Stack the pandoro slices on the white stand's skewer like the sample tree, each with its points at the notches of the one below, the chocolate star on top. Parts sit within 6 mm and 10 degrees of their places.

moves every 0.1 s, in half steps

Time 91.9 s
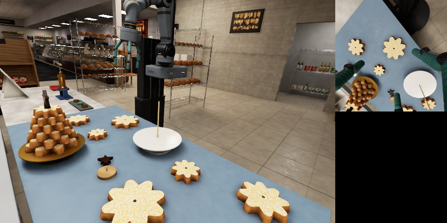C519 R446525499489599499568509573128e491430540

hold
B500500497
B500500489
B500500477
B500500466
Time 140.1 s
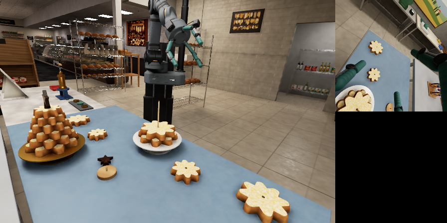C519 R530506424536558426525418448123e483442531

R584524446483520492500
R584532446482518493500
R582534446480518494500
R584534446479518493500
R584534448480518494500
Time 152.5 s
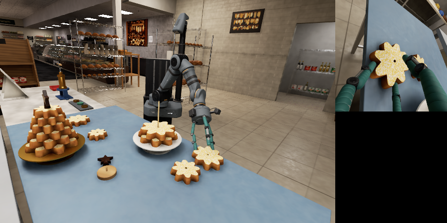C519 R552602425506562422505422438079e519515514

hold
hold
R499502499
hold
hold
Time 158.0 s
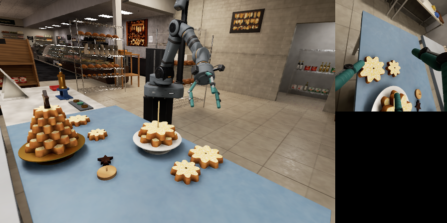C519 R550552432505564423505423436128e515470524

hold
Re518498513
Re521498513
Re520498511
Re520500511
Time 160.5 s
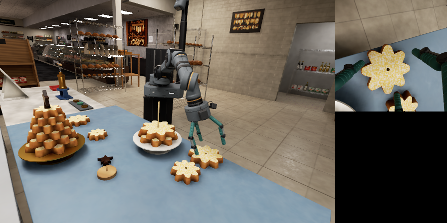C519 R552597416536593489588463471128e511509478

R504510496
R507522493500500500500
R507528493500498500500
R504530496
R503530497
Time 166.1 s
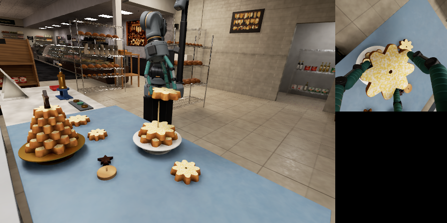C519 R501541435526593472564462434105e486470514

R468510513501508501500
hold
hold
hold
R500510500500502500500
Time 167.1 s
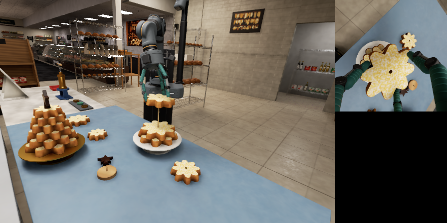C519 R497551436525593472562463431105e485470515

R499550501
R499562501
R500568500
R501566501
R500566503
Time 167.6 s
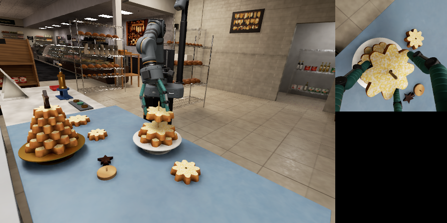C519 R496568436525593472561463430105e485473509

R500562503
R499548501
R499532501
R499514501
hold
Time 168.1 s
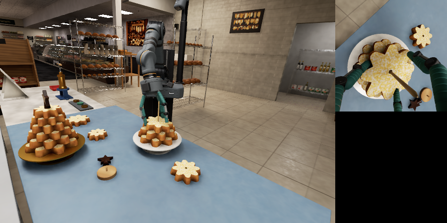C519 R496579437524593472562463431105e484476504

hold
hold
hold
R503498500
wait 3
R500498500501500499523
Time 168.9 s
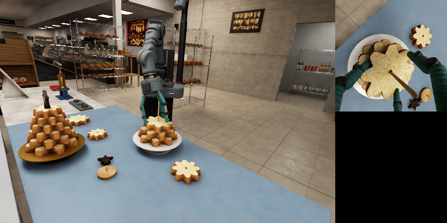C519 R496579437524593472561463430105e484475505

hold
R500500500500500500500
hold
hold
hold
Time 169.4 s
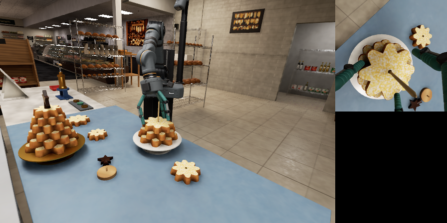C519 R497579437525593472561463430128e484476504

hold
hold
R499490501
R497472503
R497452503
R496436504
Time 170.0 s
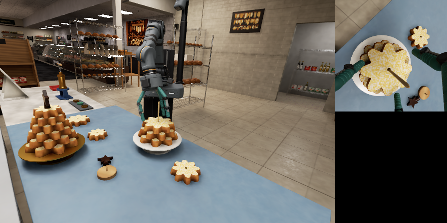C519 R496573437525593472561463430128e484474508

R496428504
R496424504
R493424504
R487426507500502500500
R466448517500508500500
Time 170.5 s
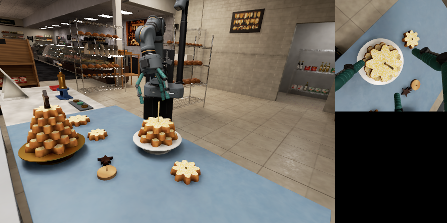C519 R495555439524593472561463430128e484469516

R437484530501516499500
R414514539501522499500
R407530540500524500500
R408534542500524500500
R410536543500524500500
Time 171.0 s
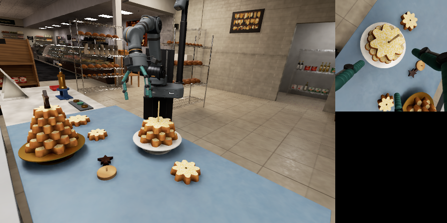C519 R473555449519592467546462420128e478467525

R407536543501524501500
R407536543503524500500
R407538543501524501500
R407538543500524500500
R408536542500524500500
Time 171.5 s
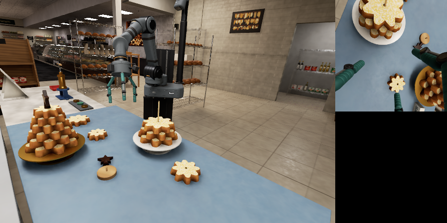C519 R447565460511592463526462412128e468467528

R407536540501526501500
R408536542501526501500
R407536543501524501500
R407536543499524501500
R408536542499524501500
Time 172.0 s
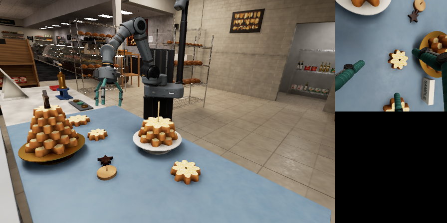C519 R424574470504592462507462408128e453469529

R407536543501524501500
R407536543501524501500
R408536542499526501500
R408536542499526501500
R407536543500524503500
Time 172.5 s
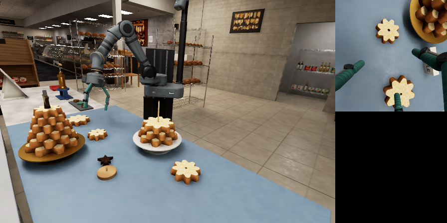C519 R396585483494592462483461409128e436474530

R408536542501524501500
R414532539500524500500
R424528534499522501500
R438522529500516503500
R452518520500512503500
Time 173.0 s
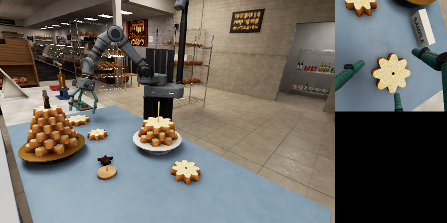C519 R374594493487592464466462414128e420482534

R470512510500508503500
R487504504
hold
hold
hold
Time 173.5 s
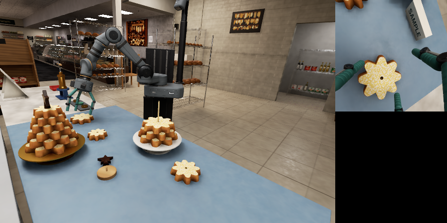C519 R370596495484592465463461416128e418483534

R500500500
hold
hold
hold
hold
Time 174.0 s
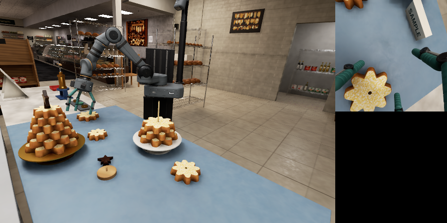C519 R370596495484592465463461416128e418483534

R504500513500502500497
R509500528
R516500547
R520502559499502499500
R519502561
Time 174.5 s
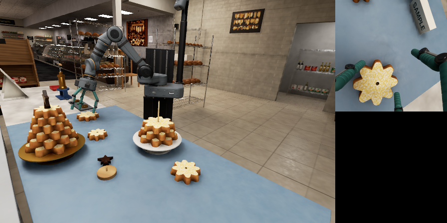C519 R373596504483592464462461416125e420481539

R519504555501502499500
R516504544501502499500
R512502531501502499500
R506502517
R501502507
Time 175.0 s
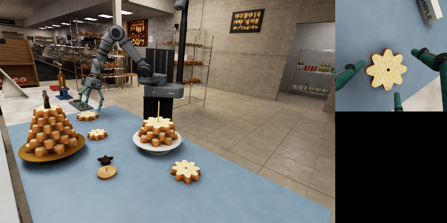C519 R376596514483592465460461417125e421479545

hold
hold
hold
hold
hold
R499500501
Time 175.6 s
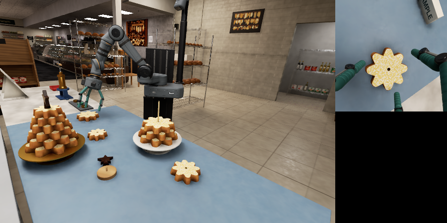C519 R376596515484592465460461417125e421479545

hold
hold
hold
R493510496
R486522492
R486528492
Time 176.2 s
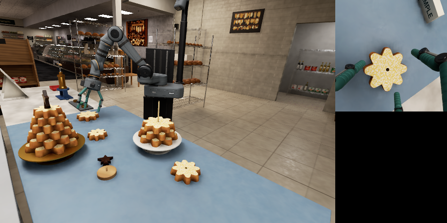C519 R374599514484592465460461417125e419481544

R491530494
R497528497
R499526499
R499516499
hold
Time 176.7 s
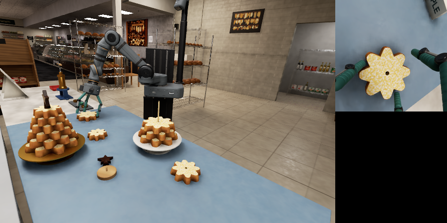C519 R373606513484592465460461417125e415487543

hold
hold
hold
R500500500500500500470
hold
hold
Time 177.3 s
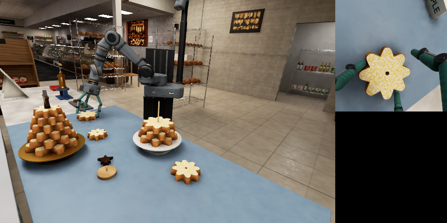C519 R373605513483592465460461417121e415487543

hold
hold
hold
hold
hold
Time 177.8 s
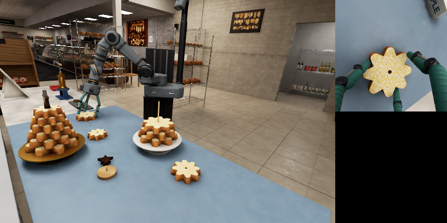C519 R373605513484592465460461417103e415487543

hold
hold
hold
hold
hold
hold
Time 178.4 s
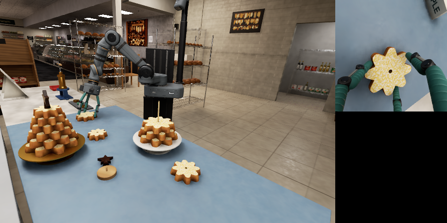C519 R373605513483592465460462417096e415487543

R499502499500500500496
hold
hold
hold
R500492497
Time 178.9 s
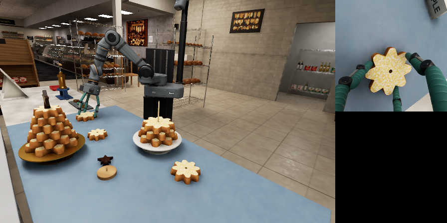C519 R373605513484592466460462417094e415487542

R499476499
R500456500
R503438500
R511430491499496501500
R527428481500490500500
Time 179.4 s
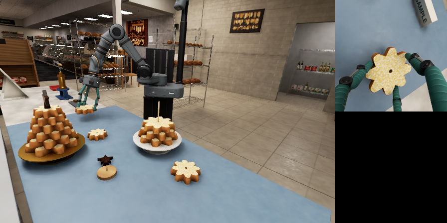C519 R374593512483592465461461416093e422478544

R546434470500482500500
R565444460499476499500
R576452451499472499500
R580454447501468499500
R582454449501468499500
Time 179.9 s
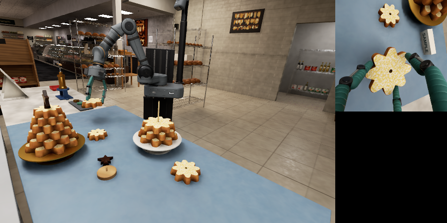C519 R394576500492592462484462409093e440469542

R582454449499470499500
R580454450499470499500
R580454447500470497500
R580452447500470497500
R580452447499470499500
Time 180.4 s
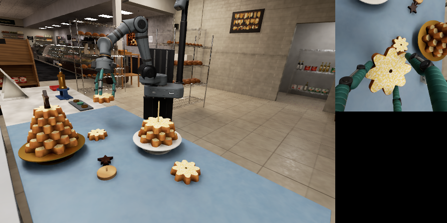C519 R416563486504592462509462408093e456466540

R580454447499468499500
R580454447499468499500
R579454449499470499500
R580454450500470500500
R580454450500470500500
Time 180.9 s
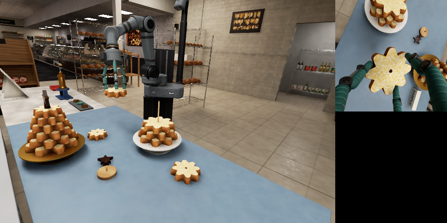C519 R438550473514593465535462414093e467465539

R579452449499470499500
R579454449499470499500
R580456450499470499500
R582458449499470499500
R583460447499470499500
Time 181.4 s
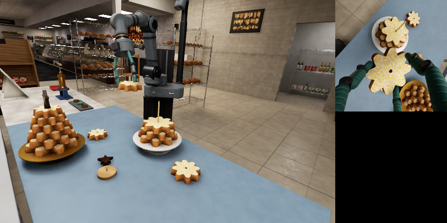C519 R461538459523593470558462428093e471465533

R584468446499468499500
R584478446499468499500
R586494444500468497500
R584512446499468499500
R579524449497470497500
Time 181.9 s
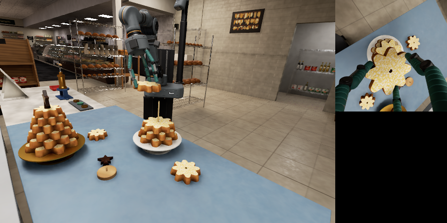C519 R482536446531593479575462446093e474469518

R568526457497476497500
R553522466499480499500
R539516474497484500500
R524510484497490500500
R510502493
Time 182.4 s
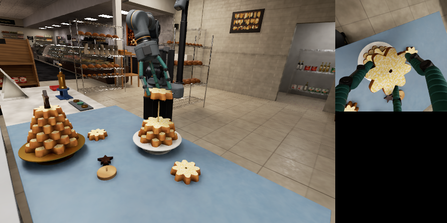C519 R495541437535592484584462461093e477474507

hold
hold
hold
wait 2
R497500500
hold
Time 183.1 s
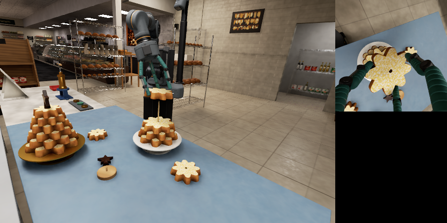C519 R495541437535592484584461461093e477474507

hold
hold
R501510501
R506520503
R506526503
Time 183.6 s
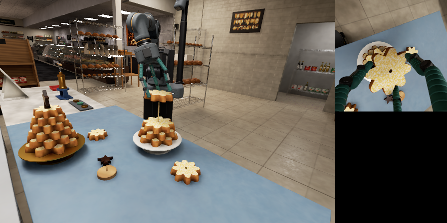C519 R496543437535592484584461461093e478474507

R503526503
R499528501
R500530500
R500538500
R500546500
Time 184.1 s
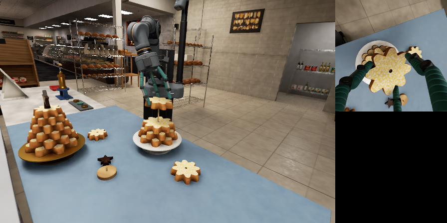C519 R496554437535592484584461461093e478474507

R499554501
R499558501
R501560501
R501554501
R500542500
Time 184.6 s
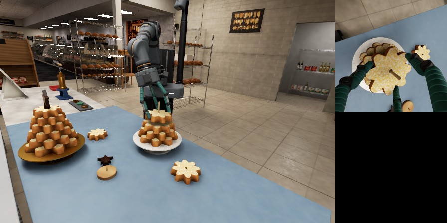C519 R496569437535592484584461461093e478477503

R499528501
R499512501
R500502500
hold
hold
hold
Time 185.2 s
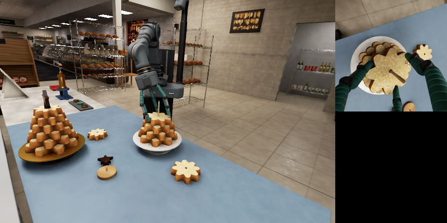C519 R496572437535592483584461461093e478478501

R500498500500500500528
hold
hold
hold
hold
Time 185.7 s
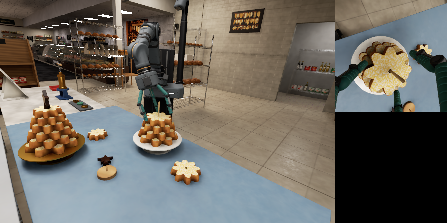C519 R496572437535592483584461461121e478477502

hold
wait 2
R499498501
R499484501
R496464501
R494444503
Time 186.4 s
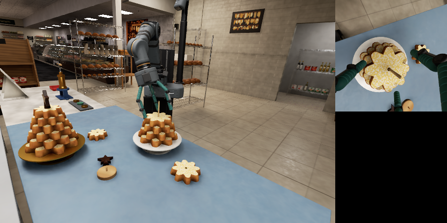C519 R495566437535592483584461461122e478476503

R492432503
R493428501
R496428496501504499500
R511434474501516499500
R529442450499530499500
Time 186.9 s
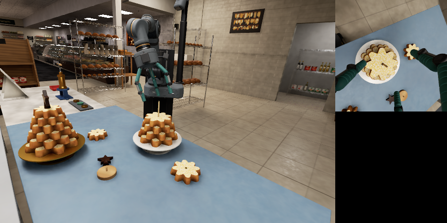C519 R496547434534592480580461454122e478474507

R546460430497542497500
R555478416497552497500
R556504412497554497500
R553526412494552497500
R546552422493544499500
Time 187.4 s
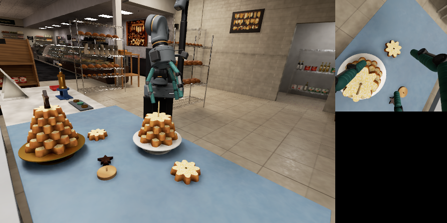C519 R508545415525591467553459426122e490480498

R542570432493540499500
R536582443493536499500
R531588449494530500500
R529592453494528500500
R528594455494526500500
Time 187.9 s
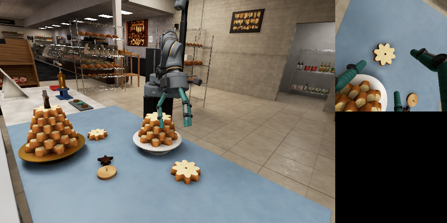C519 R519570398513590458524456413122e502491488

R528594457496526501500
R527592459496526501500
R524582462494522500500
R518570467494518500500
R514556474496516501500
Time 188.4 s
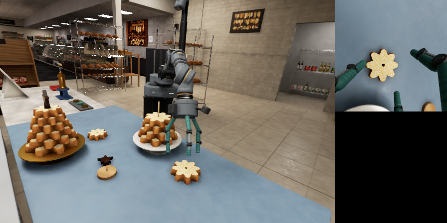C519 R524591389503589454505454411122e511510479

R514540483496510501500
R508522491499504501500
R501508496
hold
hold
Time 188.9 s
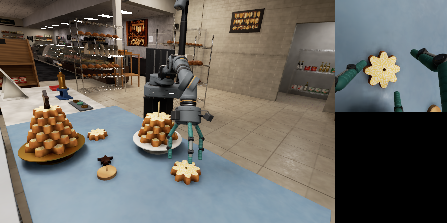C519 R526595387501589454503454411122e514516477

hold
hold
R500510500499500499491
R501522501
R501530501500500500500
R503532500
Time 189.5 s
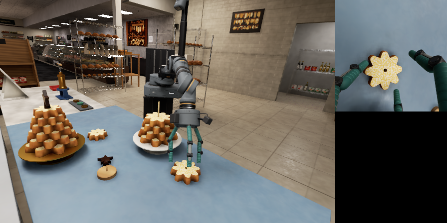C519 R526599387502588453502453412112e514518477

R503530497
R501524499
R500516500
hold
hold
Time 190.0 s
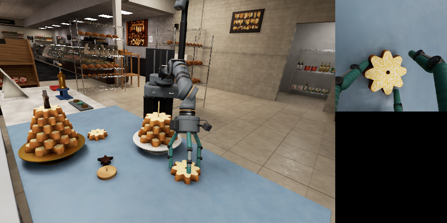C519 R526605387501588453502453412113e514521476

hold
R500500500500500500472
hold
hold
hold
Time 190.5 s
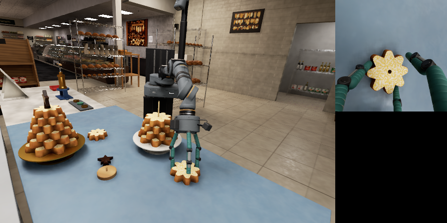C519 R526605387502588453502453412097e514521476

hold
hold
hold
hold
hold
